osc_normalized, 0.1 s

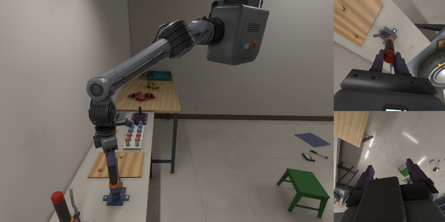R 448 -431 1351, 0 0 -100, 0 -100 0, 94. L 6 781 1012, 0 0 -100, -97 22 0, 31. Base. Camera -512 975 1487, 65 -61 -45, -67 -74 3

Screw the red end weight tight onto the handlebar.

[0.000, 0.000, 0.000, 0.000, 0.000, 0.000, -1.00, 0.000, 0.000, 0.000, 0.000, 0.000, -0.173, 0.44, 0.000, 0.000, 0.000]
